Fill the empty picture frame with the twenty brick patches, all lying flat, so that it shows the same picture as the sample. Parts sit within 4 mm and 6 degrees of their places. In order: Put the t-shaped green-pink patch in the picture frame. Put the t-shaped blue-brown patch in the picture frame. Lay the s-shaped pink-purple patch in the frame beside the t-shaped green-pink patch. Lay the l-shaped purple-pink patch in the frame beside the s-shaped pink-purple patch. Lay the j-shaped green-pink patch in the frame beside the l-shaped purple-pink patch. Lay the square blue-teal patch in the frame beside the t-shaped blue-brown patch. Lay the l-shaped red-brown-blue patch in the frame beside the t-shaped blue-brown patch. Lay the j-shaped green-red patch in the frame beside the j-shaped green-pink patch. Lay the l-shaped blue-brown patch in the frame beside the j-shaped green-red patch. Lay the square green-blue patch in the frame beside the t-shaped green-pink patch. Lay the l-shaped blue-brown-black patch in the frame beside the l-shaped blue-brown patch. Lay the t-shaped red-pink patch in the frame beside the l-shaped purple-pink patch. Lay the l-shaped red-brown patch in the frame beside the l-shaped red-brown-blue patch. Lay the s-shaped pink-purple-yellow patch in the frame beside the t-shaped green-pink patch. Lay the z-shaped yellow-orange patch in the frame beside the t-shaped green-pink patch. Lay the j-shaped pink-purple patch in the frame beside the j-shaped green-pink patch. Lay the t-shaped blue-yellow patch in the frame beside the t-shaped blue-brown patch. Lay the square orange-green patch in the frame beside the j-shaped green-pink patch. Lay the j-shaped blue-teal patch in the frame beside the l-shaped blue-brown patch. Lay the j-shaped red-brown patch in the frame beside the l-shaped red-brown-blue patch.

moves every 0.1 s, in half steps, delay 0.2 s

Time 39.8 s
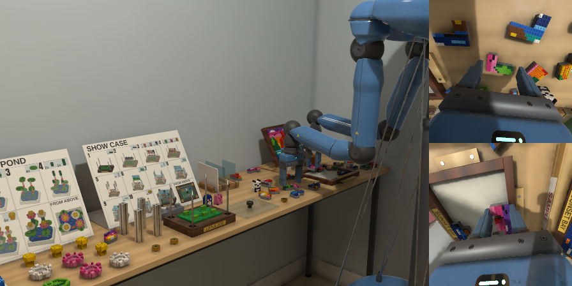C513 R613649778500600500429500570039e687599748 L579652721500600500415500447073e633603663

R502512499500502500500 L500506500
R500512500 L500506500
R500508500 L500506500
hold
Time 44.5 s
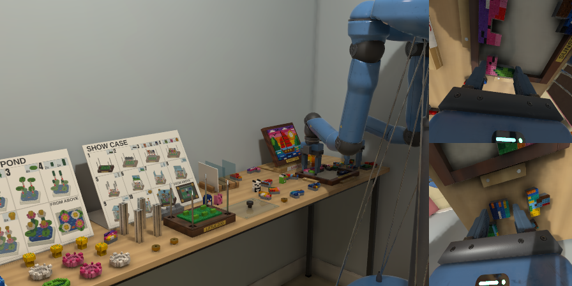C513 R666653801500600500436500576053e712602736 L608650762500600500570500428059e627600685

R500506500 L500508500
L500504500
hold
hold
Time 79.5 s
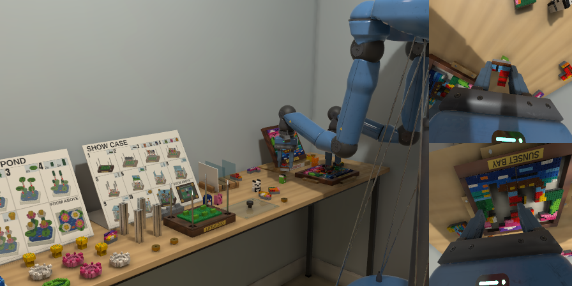C513 R641644779499600500429499430071e709603739 L582638744499600499402499518039e624601679

R570494519 L612506547501434498500
R570496519 L612510547501436498500
R570498519 L612514547499436498500
R568498520 L600520542499442498500
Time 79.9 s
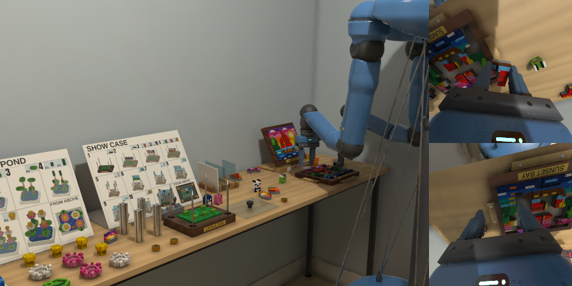C513 R656642783499600500429499430071e717602732 L606639754499600500405499468039e628601680

R564498519 L583526534502454499500
R553500516 L557526525502468499500
R536500510 L527520513501482498500
R520498505 L507512504
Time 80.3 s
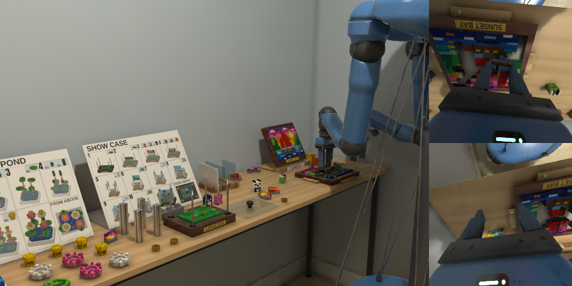C513 R670642787499600500429499430071e719601727 L625643762499600499423499436039e631600684

R509498502
L500502500
hold
hold
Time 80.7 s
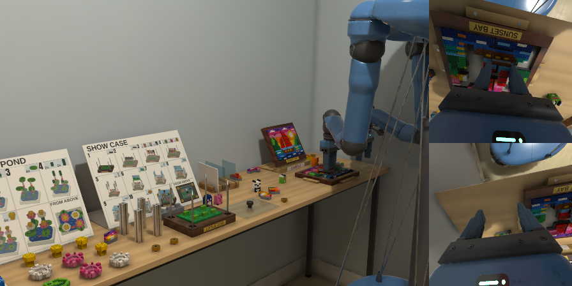C513 R675641789500600500429500430071e719601724 L629646763500600500428500430039e631600684

hold
L500502500
L500506500
L500508500
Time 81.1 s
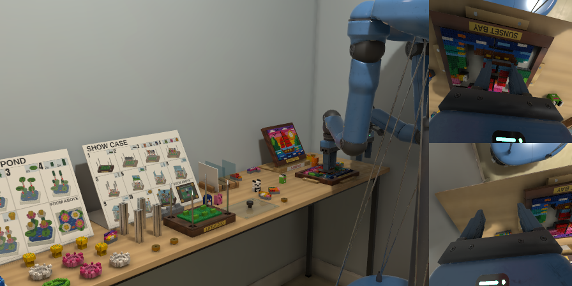C513 R675641789500600500429500430071e719601724 L629647763500600500428500430039e631600684

L500510500
L500510500
L500510500
L500510500
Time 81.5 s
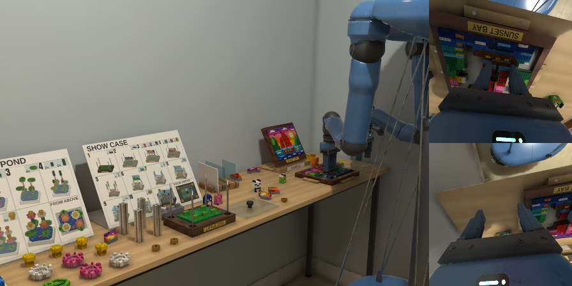C513 R675641789500600500429500430071e719601724 L629649763500600500428500430039e631600684

L500510500
hold
hold
L500500500500500500514
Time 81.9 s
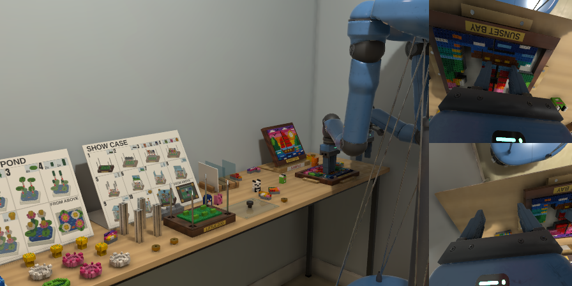C513 R675641789500600500429500430071e719601724 L629651763500600500428500430039e631600684

hold
hold
hold
hold
L500494500
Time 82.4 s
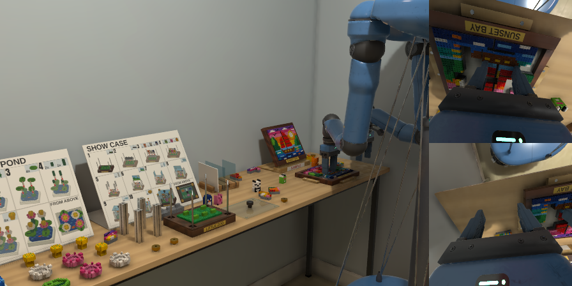C513 R675641789500600500429500430071e719601724 L629651763500600500428500430053e631600684

L499486498
L488478487500494500500
L468472470500486500500
L446470451500476500500
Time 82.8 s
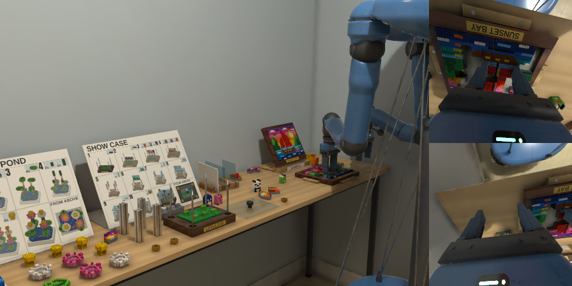C513 R675641789500600500429500430071e719601724 L629649763500600500429500430053e631600684

L425474430500468500500
L414482419501462502500
L409490416499460502500
R500500500 L411496418498462501500
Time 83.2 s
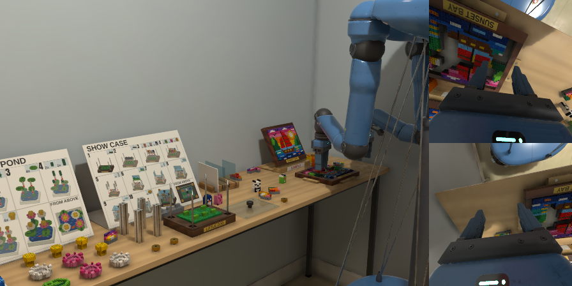C513 R675642789500600500429500430071e719601724 L615643751500600501444501417053e630602676

L414500421498462501500
L429500435498470501500
L452500456499480502500
L474502476499488502500
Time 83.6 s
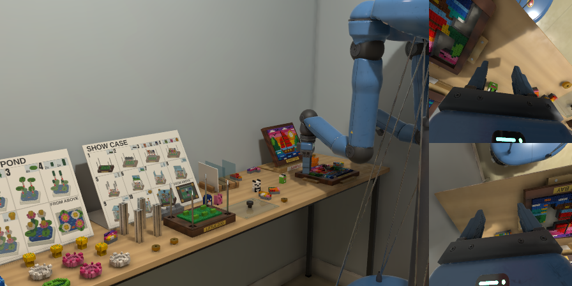C513 R675642789500600500429500430071e719601724 L596642733500600500471500404053e632603665

hold
hold
hold
B500503500
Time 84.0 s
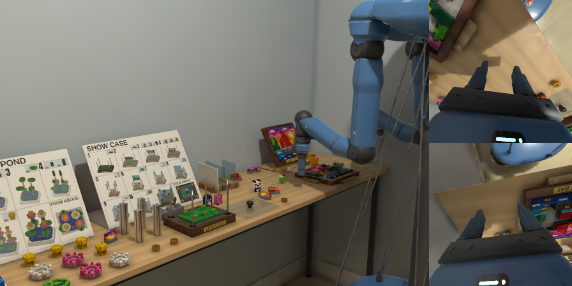C513 R675642789500600500429500430071e719601724 L591642728500600500478500402053e633603663

B501509500
B503519500
B505528500
B506537500
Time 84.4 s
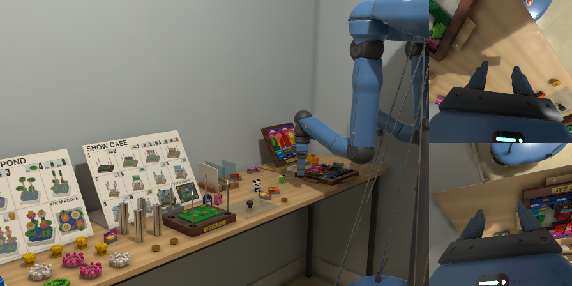C513 R674642787499600500429499430071e718601723 L590642727499600499478499402053e631603662

B507544500
L497500497 B508551500
B508556500
B509559500
